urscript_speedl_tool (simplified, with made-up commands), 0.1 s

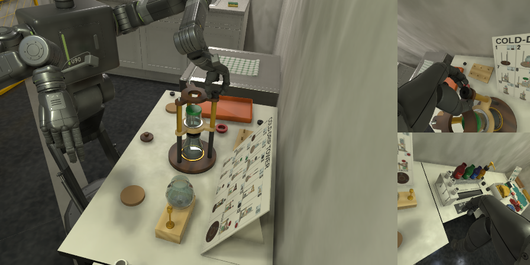R -280 462 532, 0 100 0, 45 0 -89, 69, tips 16 5 124, 21 90 125, 4 89 125, -10 40 66, -21 39 60. L 78 485 857, -1 100 0, -81 -1 -58, 34, tips 15 -22 125, 23 -71 126, 7 -71 125, -10 -40 66, -21 -39 60. Base. Camera 803, 3 61 79, 100 -4 0

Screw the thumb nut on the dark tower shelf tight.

right: speedl(in_tool([-0.001, 0.005, 0.002, 0.00, 0.00, 0.00]), a=5)
right: rq_move(71)
right: set_thumb([0.000, 0.000, 0.000])
right: set_index([0.000, 0.000, 0.000])
right: set_middle([0.000, 0.000, 0.000])
right: set_ring([0.000, 0.000, 0.000])
right: set_little([0.000, 0.000, 0.000])
left: speedl(in_tool([0.001, 0.005, 0.004, -0.03, 0.04, -0.84]), a=5)
left: rq_move(165)
left: set_thumb([0.000, 0.000, 0.000])
left: set_index([0.000, 0.000, 0.000])
left: set_middle([0.000, 0.000, 0.000])
left: set_ring([0.000, 0.000, 0.000])
left: set_little([0.000, 0.000, 0.000])
set_base([0.000, 0.000, 0.00])
